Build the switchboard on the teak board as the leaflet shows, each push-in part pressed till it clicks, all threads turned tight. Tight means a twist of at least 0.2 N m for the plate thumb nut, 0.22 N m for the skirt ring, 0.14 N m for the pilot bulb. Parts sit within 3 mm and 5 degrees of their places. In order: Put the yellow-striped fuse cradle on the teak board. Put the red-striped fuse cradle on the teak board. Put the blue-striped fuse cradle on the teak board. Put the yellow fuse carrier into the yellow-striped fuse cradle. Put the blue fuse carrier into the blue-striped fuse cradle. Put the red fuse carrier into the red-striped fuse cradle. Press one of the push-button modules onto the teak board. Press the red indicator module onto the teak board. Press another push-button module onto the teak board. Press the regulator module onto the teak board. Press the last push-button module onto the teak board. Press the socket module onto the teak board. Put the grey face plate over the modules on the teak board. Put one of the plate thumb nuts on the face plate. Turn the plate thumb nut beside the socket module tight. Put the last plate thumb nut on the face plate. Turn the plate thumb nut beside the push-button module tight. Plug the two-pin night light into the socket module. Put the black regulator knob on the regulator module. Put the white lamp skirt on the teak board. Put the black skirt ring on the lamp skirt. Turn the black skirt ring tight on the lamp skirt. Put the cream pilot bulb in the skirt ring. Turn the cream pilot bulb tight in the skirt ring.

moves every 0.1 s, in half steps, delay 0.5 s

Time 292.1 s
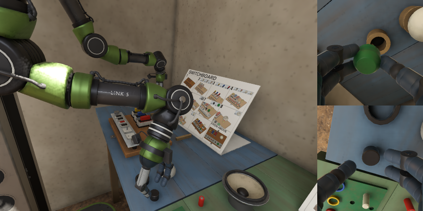C521 R502589332500600500562500578034t500474646i512525646m488525646e432510325 L505577502500600500517500599022t500518644i512479646m488479646e428505443

L468490387498420486500
L466492383498428472500
L462492386497436456500
L462492390495440446500
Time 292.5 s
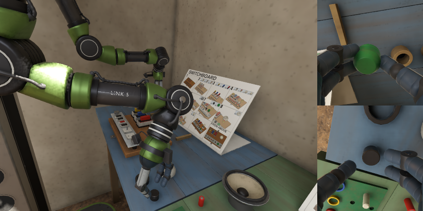C521 R502589332500600500562500578034t500474646i512525646m488525646e432510325 L501572485501600500472500596022t500518644i512479646m488479646e425507436

L463494398488440443500
L467496404482438447500
L471496413473434451500
L475496419469432458500
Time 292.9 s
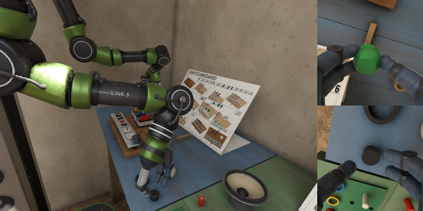C521 R502590332500600500562500578034t500474646i512525646m488525646e432510325 L497570467507600501433504574022t500518644i512479646m488479646e420509431

L478496422463430466500t500476489i500526489m500525489
L479496425459428474500
L478496427457426483500
L480494428455426492500
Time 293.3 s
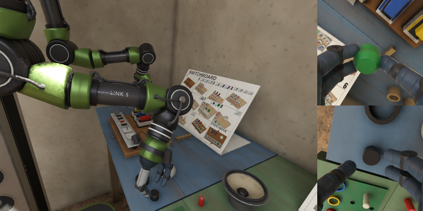C521 R502589332500600500562500578034t500474646i512525646m488525646e432510325 L492569450535593504417529548022t500518644i512479646m488479646e401513426

L480494428454428502500
L480496426455428511500
L482496422456430521500
L482496418458432531500
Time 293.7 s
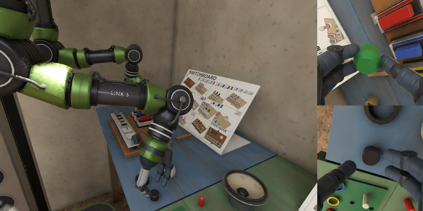C521 R502589332500600500562500578034t500474646i512525646m488525646e432510325 L488568437552585506415552508022t500518644i512479646m488479646e388512424

L483496412463436540500
L479498405469440550500
L479504396479444557500
L477510391487446558500
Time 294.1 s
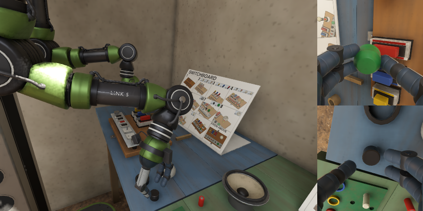C521 R502589332500600500562500578034t500474646i512525646m488525646e432510325 L485568426551586507422549462022t500519644i512479646m488479646e384512424

L476522393491444547500
L477534402494444530500
L480544430497456514500
L487546458497472505500
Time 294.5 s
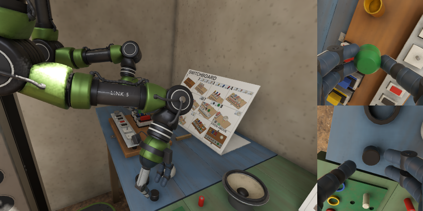C521 R502589332500600500562500578034t500474646i512525646m488525646e432510325 L482567412531595504436524427022t500519644i512479646m488479646e389512425

L493534483
hold
hold
hold
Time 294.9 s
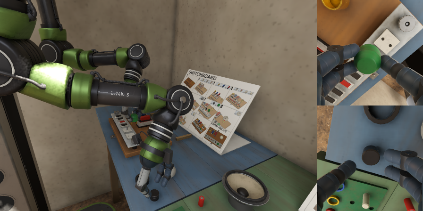C521 R502590332500600500562500578034t500474646i512525646m488525646e432510325 L478570396503600504458505410022t500519644i512479646m488479646e398513425

hold
hold
L497500501501500498500
L497502501502502496500
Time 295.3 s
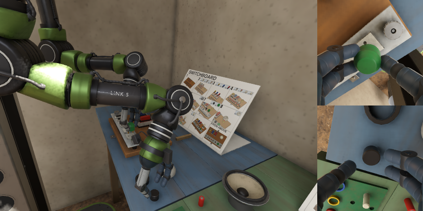C521 R502589332500600500562500578034t500474646i512525646m488525646e432510325 L476576390500600503469503405022t500519644i512479646m488479646e398513425

L497504501
L497506501502502496500
L497510501
L498512499
L498514499
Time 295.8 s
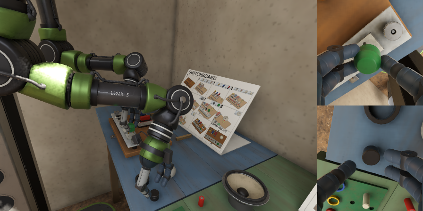C521 R502589332500600500562500578034t500474646i512525646m488525646e432510325 L476577391501600503469503405022t500519644i512479646m488479646e397513425

L498514499
L497512501
Lt500476490i500526488
hold
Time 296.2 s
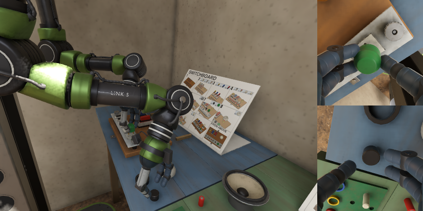C521 R502589332500600500562500578034t500474646i512525646m488525646e432510325 L476578391502600504468504405022t500519644i512479646m488479646e397513425

hold
L498504499
L498508499
L498512499
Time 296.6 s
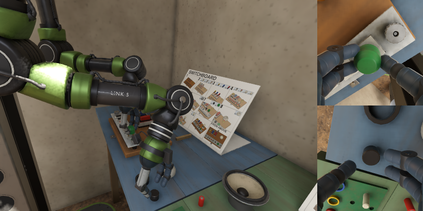C521 R502589332500600500562500578034t500474646i512525646m488525646e432510325 L476580391503600504468504405022t500519644i512479646m488479646e397513425

L500514500
L498518499
L500516500
L497518501
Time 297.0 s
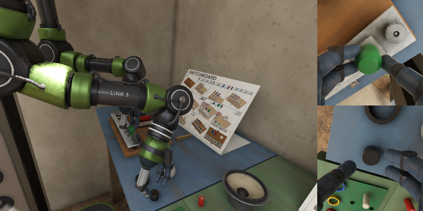C521 R502589332500600500562500578034t500474646i512525646m488525646e432510325 L476580391503600504468504405022t500520645i512480646m488480645e397513425

L497522501
L497524501
L498526499
L498522499t500472486i500522492m500521493
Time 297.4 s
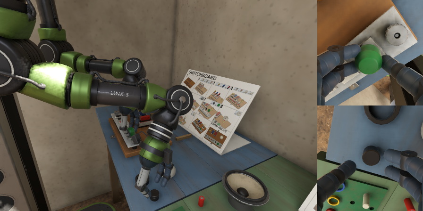C521 R502589332500600500562500578034t500474646i512525646m488525646e432510325 L476582391503600504468504405022t500520645i512480646m488480645e397513425

hold
hold
hold
L499510502
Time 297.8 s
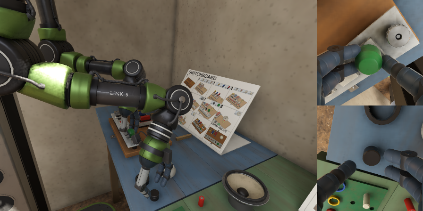C521 R501589332500600500562500578034t500474646i512525646m488525646e432510325 L476583391503600504468505405022t500520645i512481645m488480645e397513425

L499502502t500480491i500518494m500518494
L499502502t500493498i500507499m500506499
L499502502t500501500i500499500m500499500
Lt500502500i500498500m500498500
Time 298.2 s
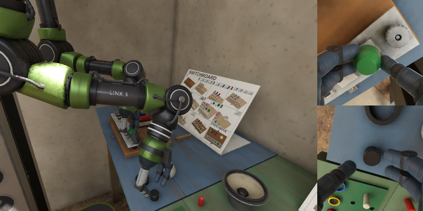C521 R501589332500600500562500578034t500474646i512525646m488525646e432510325 L476584391503600504468505405022t500518643i512479646m488479645e398513425

Lt500502500i500497500m500497500
Lt500503500i500497500m500497500
Li500497500m500497500
Li500498500m500499500
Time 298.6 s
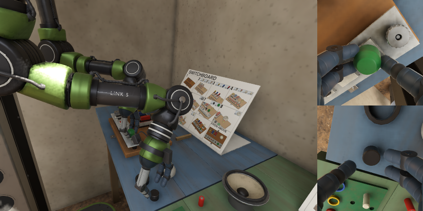C521 R502589332500600500562500578034t500474646i512525646m488525646e432510325 L476584391503600504468505405024t500519644i512479646m488479646e397513425

R498502499 L498496499t500503500m500499500
R500512500 L498484499t500504501i500499500
R500526500 L498472499
R500532500 L497460501t500503501m500499500
R500532500t500504500i500497500m500496500 L498454508500498500500t500506501i500495500m500495501
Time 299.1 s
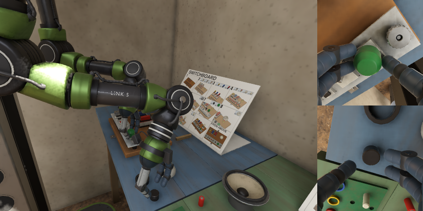C521 R502589332500600500562500578034t500474646i512525646m488525646e432510325 L476584391503600504468504405032t500523644i512474646m488474646e397513425

Rt500512500i500489500m500489500 L503452530500490500500t500510501i500491501m500491501
Rt500512500i500489500m500489500 L508452557499482502500i500492500
Rt500507500i500489500m500489500 L514458589499470502500m500494500
Rt500507497i500495498m500496498 L518466613499464502500
